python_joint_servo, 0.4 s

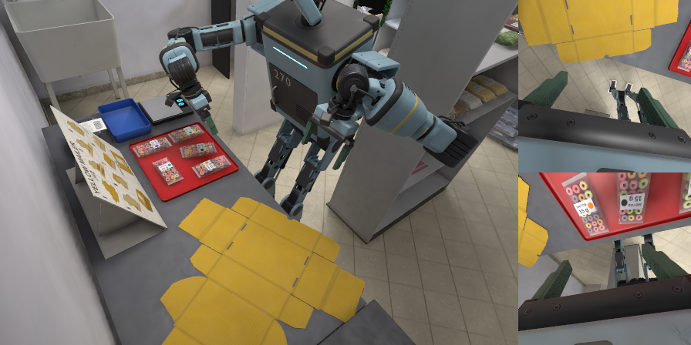R joints 96 29 -75 98 102 -89 80, 434 -61 1021, -25 30 -92, -24 -94 -24, 110. L joints 117 81 -68 132 103 -104 53, 337 356 1156, 21 -1 -98, -1 -100 1, 110. Torso joints 475. Base. Camera 916 718 1734, -48 -50 -72, -77 63 9
right.servo_j([1.675, 0.513, -1.315, 1.708, 1.779, -1.560, 1.397])
right.gripper.move(0.110)
left.servo_j([2.035, 1.416, -1.194, 2.312, 1.801, -1.811, 0.919])
left.gripper.move(0.110)
torso.move(0.475)
base.move(0.000, 0.000, 0.000)

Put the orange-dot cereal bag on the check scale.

right.servo_j([1.805, 0.348, -1.503, 1.662, 1.652, -1.533, 1.612])
left.servo_j([2.037, 1.416, -1.192, 2.312, 1.804, -1.812, 0.919])
